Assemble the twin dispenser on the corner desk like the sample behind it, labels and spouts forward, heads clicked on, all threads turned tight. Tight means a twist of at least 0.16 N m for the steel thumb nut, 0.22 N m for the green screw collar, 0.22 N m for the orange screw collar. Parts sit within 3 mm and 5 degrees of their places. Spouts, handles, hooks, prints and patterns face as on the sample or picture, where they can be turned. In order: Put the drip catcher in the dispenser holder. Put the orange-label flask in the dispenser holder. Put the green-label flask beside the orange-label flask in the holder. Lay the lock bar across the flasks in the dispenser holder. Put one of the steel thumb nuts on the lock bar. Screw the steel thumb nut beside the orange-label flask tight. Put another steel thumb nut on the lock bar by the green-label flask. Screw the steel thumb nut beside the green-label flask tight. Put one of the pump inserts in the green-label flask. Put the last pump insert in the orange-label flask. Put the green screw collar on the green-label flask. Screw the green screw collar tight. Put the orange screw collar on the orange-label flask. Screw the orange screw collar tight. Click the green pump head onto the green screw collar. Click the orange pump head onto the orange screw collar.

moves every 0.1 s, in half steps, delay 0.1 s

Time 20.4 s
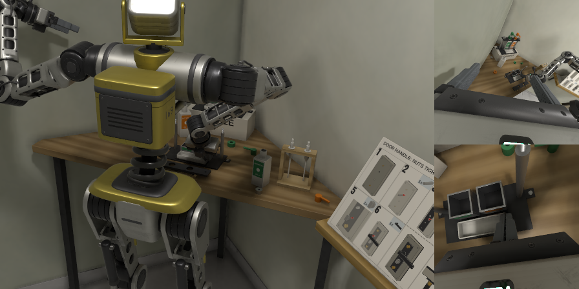C527 R497705632518582554594501467014e546617597 L378599656581544539553475419110e346631592

R498502499
hold
hold
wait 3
R500484500 L507500499504508505500e494490494
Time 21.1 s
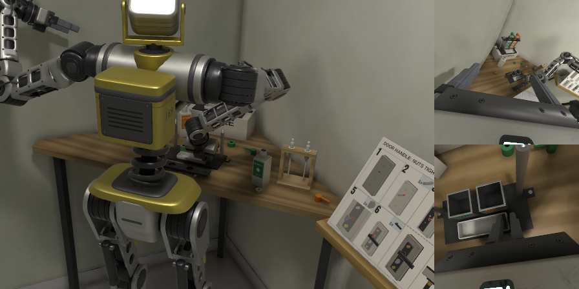C527 R497705632520581555594500466015e545618597 L378599656581544539553475419110e346631592

R503468499503504499500 L517500498510516507500e487482491
R510458494505512498500 L522500496513520509500e488482496
R521456486506522497535 L527502496516524513500
R538448475507528495500 L531500496518528514500
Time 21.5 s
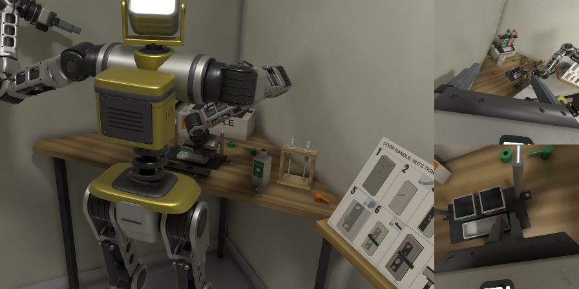C527 R498699631522580555593501462015e546615598 L381599656582546533545482413110e344628591

R556442462507532495500 L532502494518530514500
R567440454510534494500 L533502493518532514500
R574444449508534493500 L535504494516532513500
R578446446508532493500 L538506493516532513500
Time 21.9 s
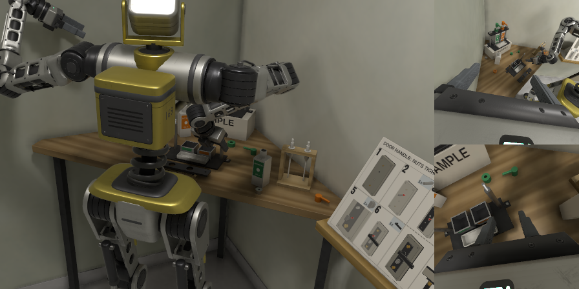C527 R509687623538576553581500442050e552612595 L388599655583551521525499403110e343623593

R580448443506532492500 L538506493516532513500
R582452444506534492500 L539506491514532512500
R583458446507534490500 L540508492512532511500
R581468450506534489500 L545512492511534510500
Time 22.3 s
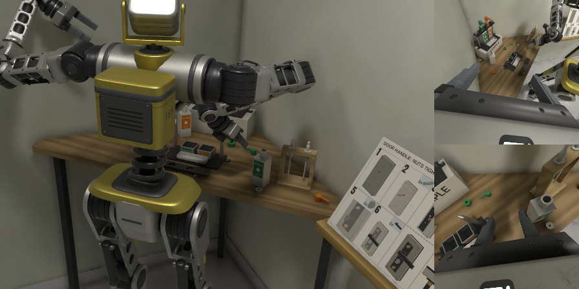C527 R526675612553571546565501424050e563608588 L396600653581558507500511401110e342616596

R574478458505530491500 L546514490508534511460
R552488473504522493500 L539514491505526507460e491436500
R528496485500512496500 L529514493503518504460e505482516
R515500492499506497500 L525514495501514503476
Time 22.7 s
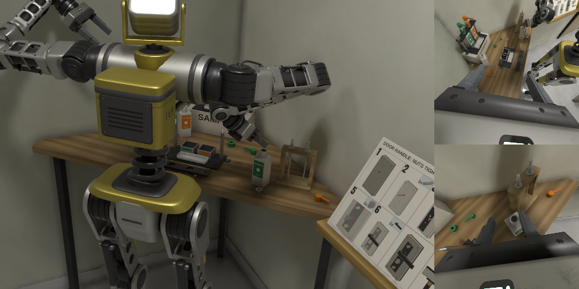C527 R541670603566565536547501412050e571606580 L406603651576564492476516404074e340601596

R514500494501506498500 L528514494500514504500
R512500495501506498500 L541524490496516503500
L564542486490518497500
R502500501 L574556485481510492500
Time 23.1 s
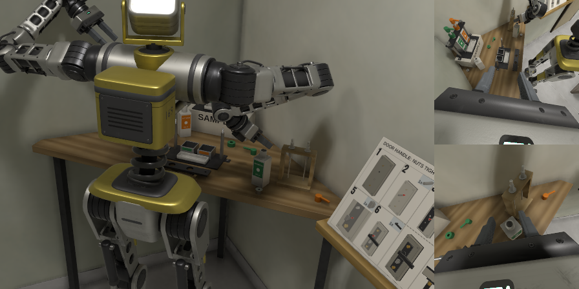C527 R544670601569564533543500410050e572606578 L413607650574566483465515408050e344608604

L570560487478496486500e505530496
L557558491478482482500
L542552497479474480500
L535544503483472480500
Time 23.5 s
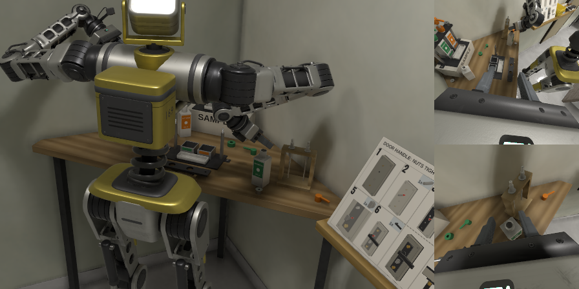C527 R545670601569564533543500410050e573606578 L428620647580555474466505406050e347615605

L531540505486470479500
L528538508488468480500
L524536510489468483500
L522534514491468484500
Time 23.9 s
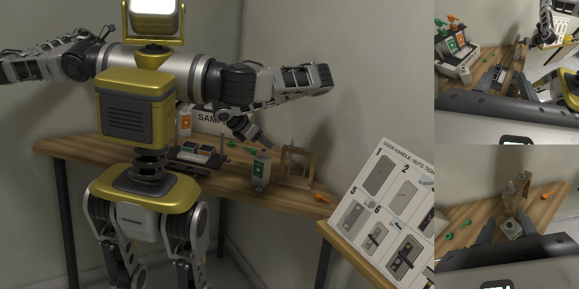C527 R545670601569564533543500410050e573606578 L435629648591539488488497401050e342615597

L522534514491468482500
L521532516493468483500
L518532517495466484500
L517532518495466484500
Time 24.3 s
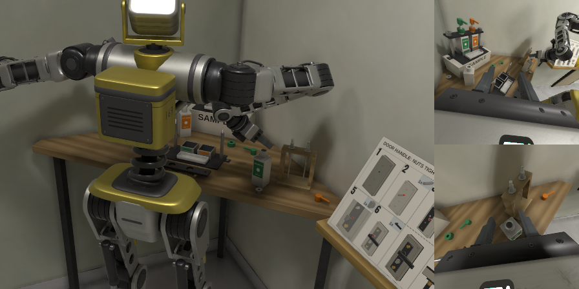C527 R545670601569564533543500410050e573606578 L440636651596527509512491401050e341619590

L518530521495466484500
L520530522496464486500
L520530522496464486500
L518530525498464487500
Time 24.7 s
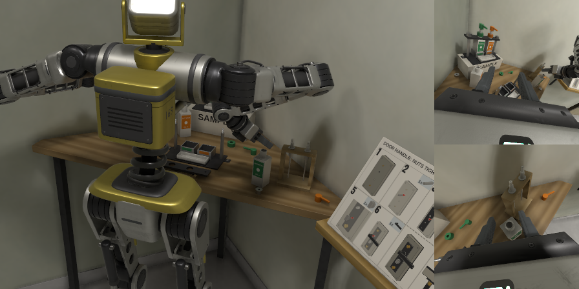C527 R545670601569564533543500410050e573606578 L443642655594517530532485407050e343628585

L519530528497464489500
L521528529496464491500
L520528531497462494500
L521530534496462495500
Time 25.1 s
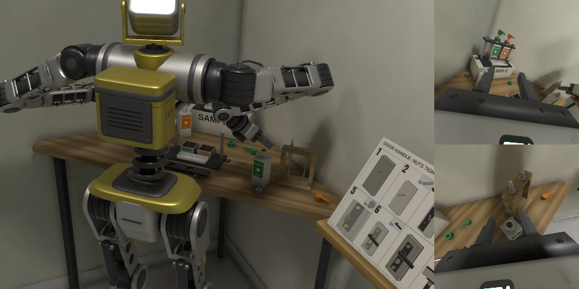C527 R545670601569564533543500410050e573606578 L448650661582510556557478421050e346634587

L522530536495462497500
L523532537493462501500
L526534541491462504500
L529532543489464508500
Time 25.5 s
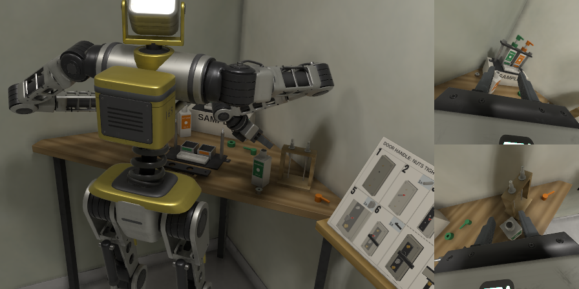C527 R545670601569564533543500410050e573606578 L453656669563511577577474441050e354639596

L532530542486466513500
L532528542483470516500
L532526542482472517500
L533524540480476521500
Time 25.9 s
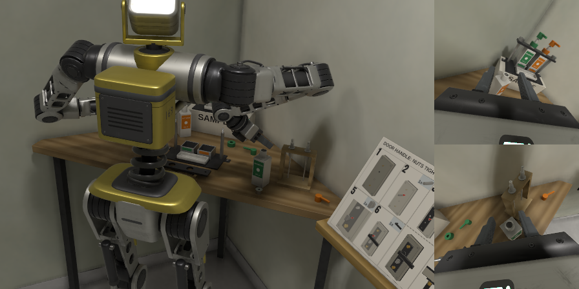C527 R545670601569564533543500410050e573606578 L460663678540523589591477465050e370649605

L532520537477480522500
L531518536476482524500
L530516534476484524500
L528512528477488522500
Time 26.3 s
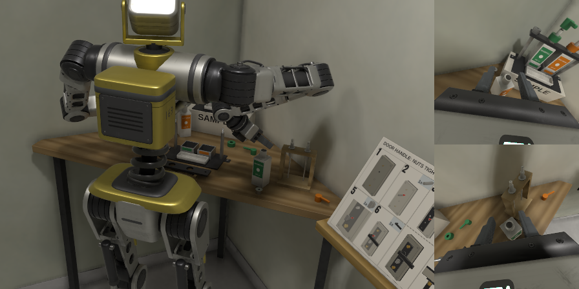C527 R545670601569564533543500410050e573606578 L467667687520543588598488483050e388651614

L521510520482492517500
L513506514487496511500
hold
hold
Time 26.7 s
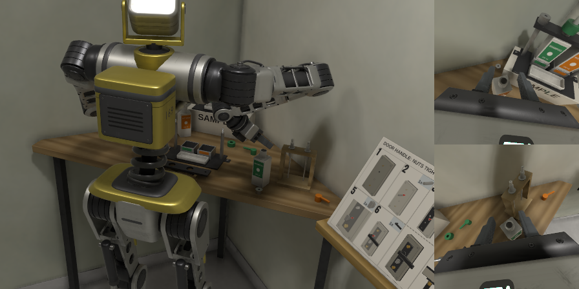C527 R545670601569564533543500410050e573606578 L472670691508556582600499491050e401648620

hold
hold
L500516500500498500500
L498530499
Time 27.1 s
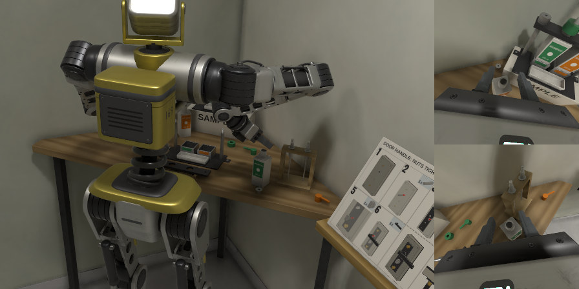C527 R545670601569564533543500410050e573606578 L472670692508557582600500491050e401648621

L498536499
L499532502
L500530500
L501526498
